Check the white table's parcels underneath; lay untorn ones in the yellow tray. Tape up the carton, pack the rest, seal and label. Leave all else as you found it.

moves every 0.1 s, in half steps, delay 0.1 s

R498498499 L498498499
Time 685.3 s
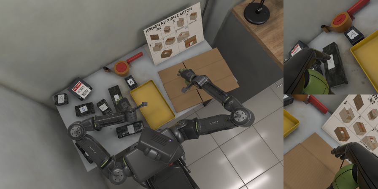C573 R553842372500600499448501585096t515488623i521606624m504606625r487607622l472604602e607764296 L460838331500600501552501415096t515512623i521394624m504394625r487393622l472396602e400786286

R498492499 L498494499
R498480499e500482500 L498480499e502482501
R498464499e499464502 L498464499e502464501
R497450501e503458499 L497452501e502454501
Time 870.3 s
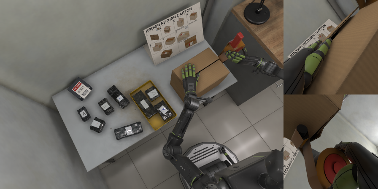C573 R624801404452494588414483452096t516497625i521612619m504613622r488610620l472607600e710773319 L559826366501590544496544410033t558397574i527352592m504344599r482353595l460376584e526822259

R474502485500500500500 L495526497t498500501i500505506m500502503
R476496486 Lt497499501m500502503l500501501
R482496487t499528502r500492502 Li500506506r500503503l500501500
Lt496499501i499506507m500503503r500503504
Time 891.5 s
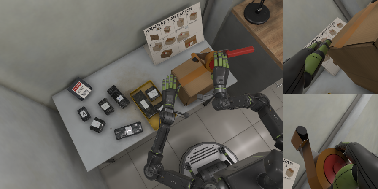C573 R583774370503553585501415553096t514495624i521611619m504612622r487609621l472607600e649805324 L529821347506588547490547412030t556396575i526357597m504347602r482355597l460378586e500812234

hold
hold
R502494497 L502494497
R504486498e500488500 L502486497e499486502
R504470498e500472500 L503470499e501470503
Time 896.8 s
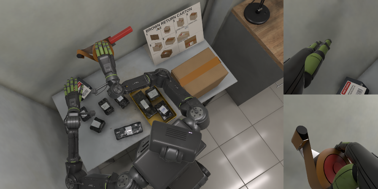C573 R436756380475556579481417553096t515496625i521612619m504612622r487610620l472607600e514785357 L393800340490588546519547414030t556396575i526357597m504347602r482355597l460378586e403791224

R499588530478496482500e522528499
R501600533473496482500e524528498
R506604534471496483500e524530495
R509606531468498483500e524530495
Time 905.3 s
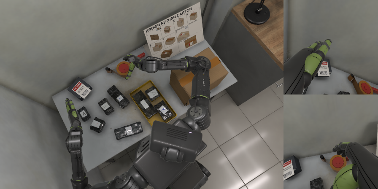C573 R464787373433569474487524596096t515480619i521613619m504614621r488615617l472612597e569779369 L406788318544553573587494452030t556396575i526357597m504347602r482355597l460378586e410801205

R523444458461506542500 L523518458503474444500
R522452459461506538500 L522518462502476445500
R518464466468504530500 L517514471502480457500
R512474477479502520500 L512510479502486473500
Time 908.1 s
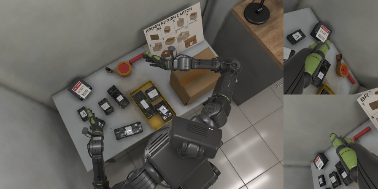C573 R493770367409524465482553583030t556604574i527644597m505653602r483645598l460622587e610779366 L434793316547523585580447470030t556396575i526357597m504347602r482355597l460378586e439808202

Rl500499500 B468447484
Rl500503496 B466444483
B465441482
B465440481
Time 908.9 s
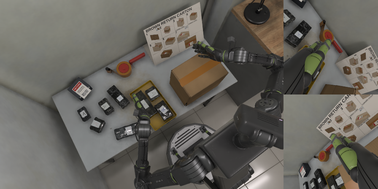C573 R563770379406523475491553584030t555604574i527644597m505653602r483645598l461621588e678779366 L499793335556524579576447462030t556396575i526357597m504347602r482355597l460378586e491808221

B469448484
B472453485
B476458487
Rl499502497 B479463489
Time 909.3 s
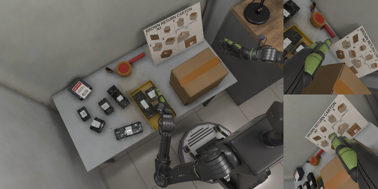C573 R596770382405523480495553585030t555604574i527644597m505653602r483645598l461621588e710779363 L530792341560524577574448458030t556396575i526357597m504347602r482355597l460378586e516808228

B482469491
B486476493
B490483495
B495491497
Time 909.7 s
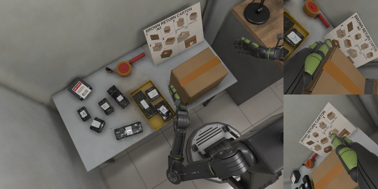C573 R615770383404523482497553585030t555604574i527644597m505653602r483645598l461620588e728779361 L548792344562524575573448456030t556396575i526357597m504347602r482355597l460378586e531808231

hold
hold
hold
hold
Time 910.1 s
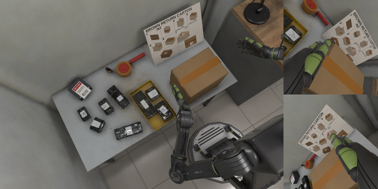C573 R618770383404524483498553585030t555604574i527644597m505653602r483645598l461620588e731780361 L550793344562523575573447456030t556396575i526357597m504347602r482355597l460378586e533808231

hold
hold
hold
hold
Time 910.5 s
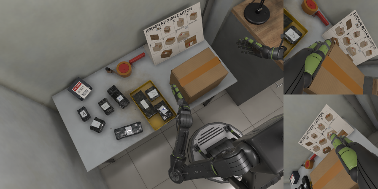C573 R618770383404523483498553585030t555604574i527644597m505653602r483645598l461620588e732779360 L551792344562523574573447456030t556396575i526357597m504347602r482355597l460378586e533808232

hold
hold
R502516497 L502506497
R502540497 L500516496
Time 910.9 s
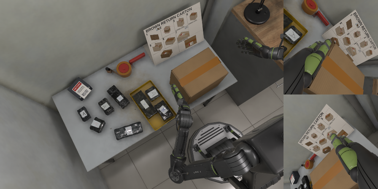C573 R618770383404524483498553585030t555604574i527644597m505653602r483645598l460621588e732779360 L550793344562523574573447456030t556396575i526357597m504347602r482355597l460378586e533808232

R499568497 L499530497
R497590498 L498540496
R498606496 L498546496
R499610497 L498548496
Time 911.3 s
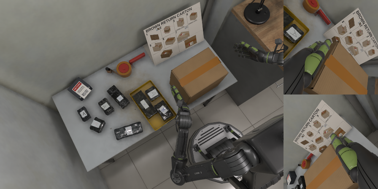C573 R617784383404523483498553585030t555604574i527644597m505653602r483645598l460621588e735784356 L550799344563523574572447456030t556396575i526357597m504347602r482355597l460378586e536810228

R499606497 L499548497
R498600496e502536473 L498544496
R499576497500502500500e501528479 L499532497
R499550497 L499522497
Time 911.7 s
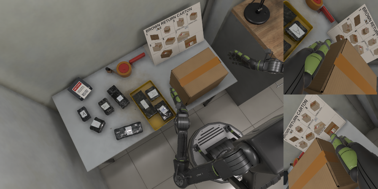C573 R617808382404523483497553585030t555604574i527644597m505653602r483645598l460621588e736793349 L549810344563523574573447456030t556396575i526357597m504347602r482355597l460378586e540813225

R501524498 L499510497
R501506498l500499501
Rl500502497 L501498498
hold
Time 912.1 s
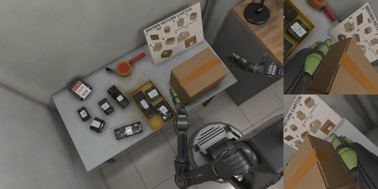C573 R617815382404523483498553585030t555604574i527644597m505653602r483645598l461620589e736796347 L549813343562523574573447456030t556396575i526357597m504347602r482355597l460378586e541814224

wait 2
R499496497
L499498497
R500496500
hold
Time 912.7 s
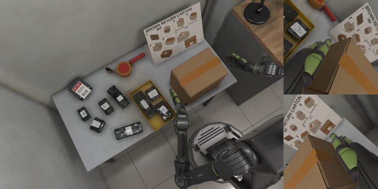C573 R617815382404523484498553585030t555604574i527644597m505653602r483645598l461621588e736796347 L549813343562523574573447456030t556396575i526357597m504347602r482355597l460378586e541814224

R501498498
hold
R496506491507500504500 L509506496507500504500
R485520477519498511500 L525518494519500511500
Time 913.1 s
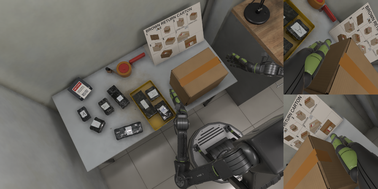C573 R617815382404523484498552585030t555604574i527644597m505653602r483645598l461621588e736796347 L549813343562523575573448455030t556396575i526357597m504347602r482355597l460378586e541814224

R477534461531496518500 L541532489533498519500
R471546450541496524500 L555544486544496524500
R470546448541498524500 L557544487542496523500
R471536455531500518500 L550534495531496518500
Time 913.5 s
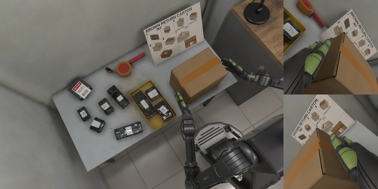C573 R611823374402513485489528595030t555604574i526644597m505653602r483645598l461621588e733810334 L559821342559513580580472446030t556396575i526357597m504347602r482355597l460378586e555820216

R472522469519500511500 L537520504519496511500
R474510480 L529508510
R478486490497500498500 L520486514498500496500
R484458495488500493500 L511456513488502493500
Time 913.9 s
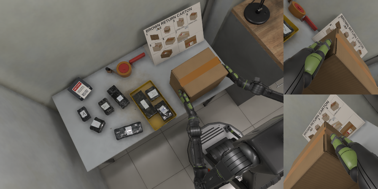C573 R605826367401507486487516598030t555604574i526644597m505653602r483645598l461621588e725822319 L566824343556507582582484445030t556396575i526357597m504347602r482355597l460378586e568825214

R489432503478500487500e503466581 L503434515478502487500e477510542
R488418509463500480500r500498502e495448615 L497422521465502477500i501501501m501501502r500501501e438504573
R485420517454500475500i501498502e474440626 L490422529455502471500m502502502r500502502e415496608
R481430524452498472500r500498502l499501498 L485432537450504470500i501502502m502502502
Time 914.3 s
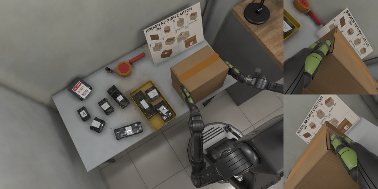C573 R603812369402516486493538592031t555604574i526645596m504655600r482646597l461622587e724817334 L566811346557516580579462451031t556396574i526356595m504345600r482354596l460377585e564827224

R478442529450498470500r500499501 L482446543452506472500m501502502r500502502
R478456533449498472500m501498503l499502497 L480460546452506472500t499500500i500501502m501502502r500502502
R476468537451498473500i500498502m501497503l499502497 L479472551450506470500i500502503r500502503
R476478541451498473500m501498502r500498502l499502496 L480482553449506472500i500502502m501502502r500502503
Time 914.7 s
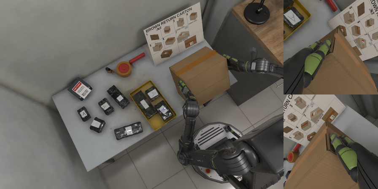C573 R599803377408531478506569572031t555604574i527644596m504655600r482646596l460622587e712805357 L561801356564531570566431470030t555396574i527356596m504346601r482355597l460377585e547822253

R474492545450500475500l499502496 L476498556451506473500i500501501
R473508546450500475500i500498503m501496504l499502496 L477514558452504472500t499499500i500501501m500502502e477434591
R470522547450500475500r500497502l499503495 L478528557452504472500m500502502e470424575
R470534547451500476500m501495505r500497503l500502498 L476540556452502472500t500500501m500502503e477424570
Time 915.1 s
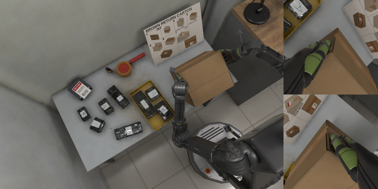C573 R594804388415540466524587542031t555604574i527645595m504655600r482646596l460622586e695797367 L555803368573540555549413498029t555396574i527357597m505347602r482355597l460377585e540808276

R471544541453500477500i500497504m501496505 L476548549455502474500t500501501
R475546534459500483500m501496505r500499501l500502498 L483550541462502478500t499500501
R479548527464500486500i500497503m501495505r500498502 L489552535467500481500t497499501
R488542516476500490500i500496504m501495506 L492544521479498488500t495498501m500501501
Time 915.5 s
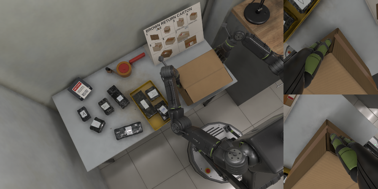C573 R590815398422541453540591513031t555604574i527644596m505655600r482645596l460624584e678790371 L550815378582541540532409527030t556396574i527357597m505347602r482355598l460377585e538794291

R497530505r500499502 L495534504491500495500t498500500
R511516504497500501500i500497503m500495506 L487520490498500496500t499500500
R527506509501500503500 L478508482503498499500t496499500m500501501r500501501
R533506503511502509500i500501499m500499501r500501500 L480506474515498506500t495498500
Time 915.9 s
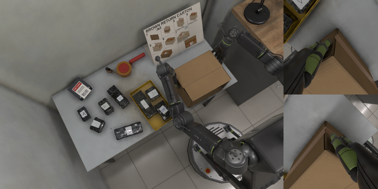C573 R591821400424541449543590507027t555604574i527641599m505650606r482644598l460624584e672788371 L547821378584540537529410533029t555396574i527357598m504347603r482356599l460377585e541790297

R529512490526502515500i500502498m499503497r500501499 L494510466527498514500t498499500i500499499m500499499r500499498
R526516476539500521500i500502497m499504496 L509514461537500520500t503501500
R523516465546500525500 L520514458546500525500t504501500
R521520461549500527500m500501498e593546460 L524516459550500525500
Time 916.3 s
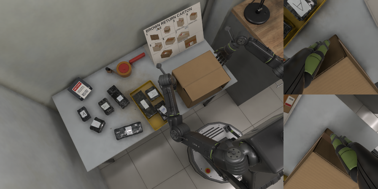C573 R596824398419541459532591527029t555604574i527642597m504653603r482645598l460624584e686796368 L546824372578541547540409513029t553395575i527357597m504347602r482356598l460377585e537801283

R521520461549500527500 L523518460550500525500t502501500
R520522463548500528500 L523520460550500525500t499500500
R518522462548500528500 L525520461550500525500t501500500
R518522462549500527500 L525518461549500527500
